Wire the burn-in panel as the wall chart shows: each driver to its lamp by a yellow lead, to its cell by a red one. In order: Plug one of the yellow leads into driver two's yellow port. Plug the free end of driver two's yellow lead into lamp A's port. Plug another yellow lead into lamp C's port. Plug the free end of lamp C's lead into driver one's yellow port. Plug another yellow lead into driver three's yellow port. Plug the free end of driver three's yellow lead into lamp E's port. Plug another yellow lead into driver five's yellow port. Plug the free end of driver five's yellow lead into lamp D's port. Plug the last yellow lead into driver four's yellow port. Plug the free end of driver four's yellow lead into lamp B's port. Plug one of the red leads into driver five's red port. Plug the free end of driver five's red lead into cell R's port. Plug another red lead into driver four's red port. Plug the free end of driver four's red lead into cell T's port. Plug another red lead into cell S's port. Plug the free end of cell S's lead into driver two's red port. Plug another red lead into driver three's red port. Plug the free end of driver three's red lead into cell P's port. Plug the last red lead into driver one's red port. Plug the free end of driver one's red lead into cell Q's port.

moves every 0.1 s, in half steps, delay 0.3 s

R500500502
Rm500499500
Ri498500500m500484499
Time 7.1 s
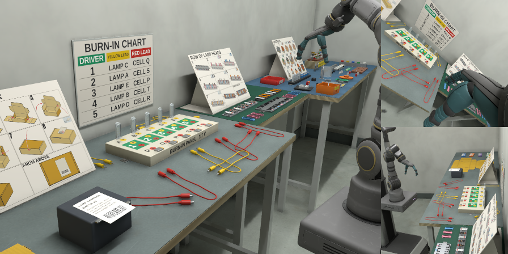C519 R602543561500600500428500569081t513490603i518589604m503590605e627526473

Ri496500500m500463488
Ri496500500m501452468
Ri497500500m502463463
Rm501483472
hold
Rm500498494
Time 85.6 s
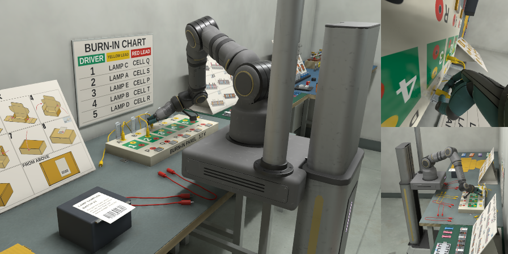C519 R462611586431559543445498416002t514529590i516547591m505538553e509523538

R504508500t504518489i503483488
R506510502t504520488i504482487
R504512502
R504514502
R504514500
Rt505519488
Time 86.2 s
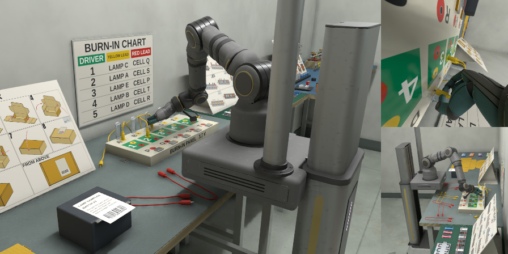C519 R462612586431558543445497416001t514529590i515548592m505538553e509523538

hold
hold
R504514502
R504516502
R504518502
R504516502
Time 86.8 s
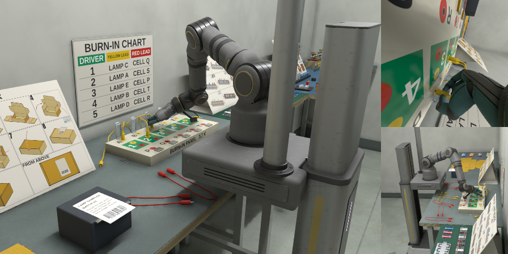C519 R463612586431558543445497416001t514530590i515548592m505538553e509524538

R504516502
R504518502
Rt504519488i505481486
hold
hold
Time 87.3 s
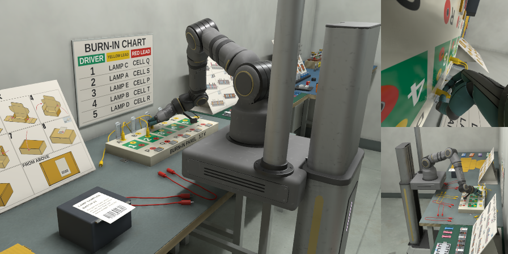C519 R463613586431558543445497416001t514530590i515548592m505538553e509525539

hold
R502508500
R502502500
R500496500
R500494498
R502494498
hold
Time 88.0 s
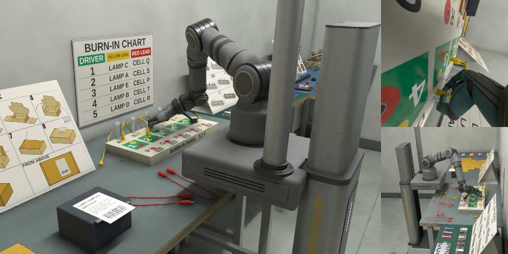C519 R463614586431559543445497416000t513530590i515548592m505538553e509525539

R502496500
hold
hold
Rt502515491i503485490
Rt500505497i501494497
Rt500499500i500501500
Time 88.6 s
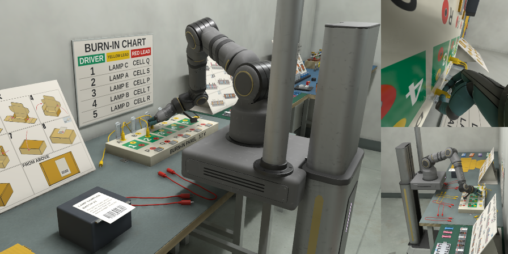C519 R463613586431559543445498416001t514530590i515548592m505538553e509524539

Rt500498500
R500498500t500498500i500502500
Rt500498500i500502500
Rt500494501i499506499m500500501
Rt500494500i499507499m500499505
Rt500496500i499505499m500498506
Rm500499506
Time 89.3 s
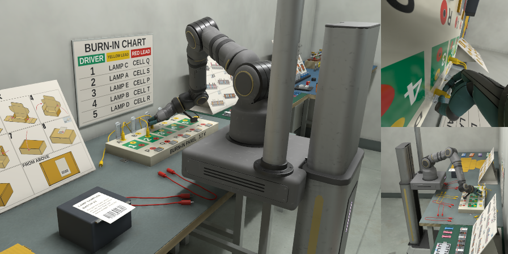C519 R463613586431559543445498416005t514527590i515550593m505538553e509523538

Rm500500505
R506496496
R514492491
R529480483m500500501
R541468474t500501500
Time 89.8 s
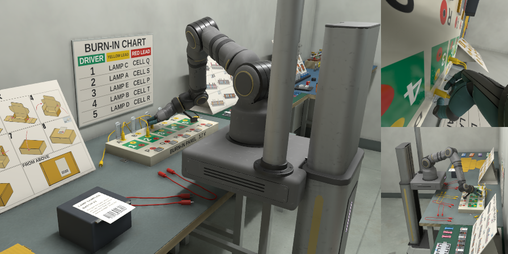C519 R463613586431559543445498416012t514522591i514557591m505536560e509523538

R543446472m500500501
R537428472
R519416473498502496500
R501416472494506492500
R480436465487512483500
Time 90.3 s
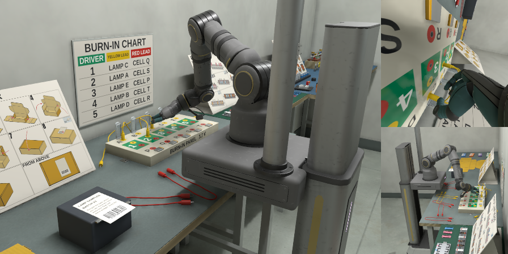C519 R469608582432559543445498416012t514522591i514557591m505536562e511517536

R468460458481516475500
R458480450476520469500
R451490444474522467500
R449494442472524467500
R447494441470524469500
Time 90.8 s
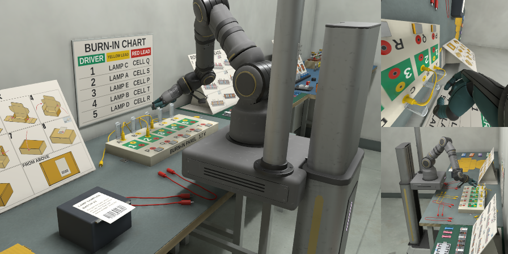C519 R469593575439567544440498420012t514523591i514557591m505536562e514502524

R449496440468524470500
R447496441469524472500
R449496442469524472500
R449496442467524474500
R449498442465524476500
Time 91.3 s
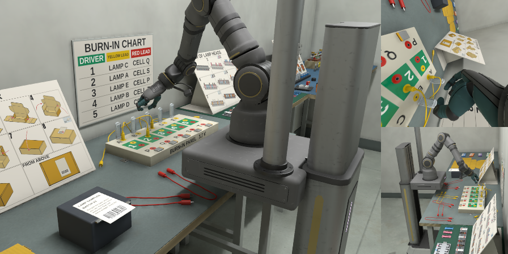C519 R459592562465586536427498432012t514523591i514557591m505536562e513496512

R449498444465524476500
R449498444463524478500
R451498444463524478500
R451500444461524480500
R451502444461524482500
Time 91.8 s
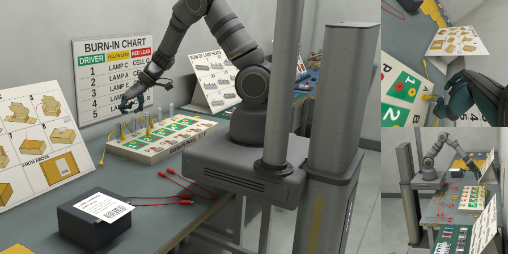C519 R449592549488598517416499446012t514523591i514557591m505536562e508497506

R451510444461524484500
R451524444459524486500
R455546448459524486500
R462566456459524488500
R468580466459524490500
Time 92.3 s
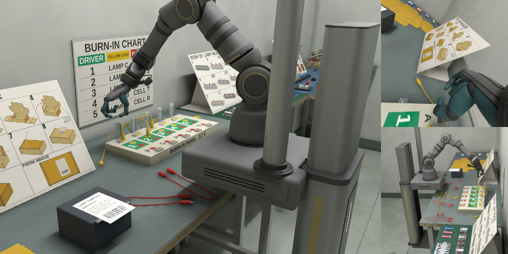C519 R439592536504599490407500462012t514523591i514557591m505536562e502502504

R477584475462522492500
R485576485470518495500
R494564494478514497500
R500544498
R500528500
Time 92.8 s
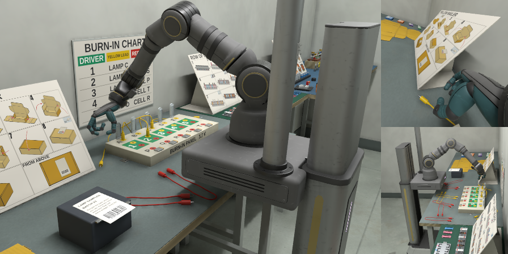C519 R431605525509591459402500479012t514523591i514557591m505536562e493514509

hold
hold
R502500502
hold
hold
